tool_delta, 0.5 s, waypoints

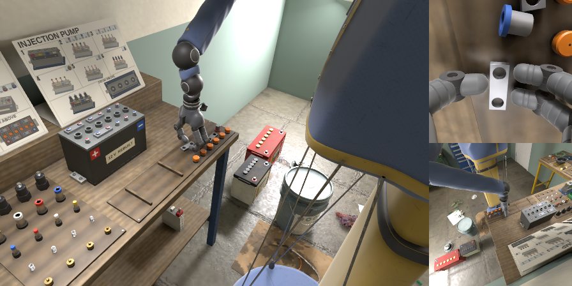R -32 729 928, 1 100 0, 74 -1 -68, 25, tips 0 -25 159, 15 23 160, -15 23 160. Base. Camera 1565, 5 61 79, 100 -9 0

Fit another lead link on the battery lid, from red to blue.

R500500500500500500485t500507500i500491500m500491500
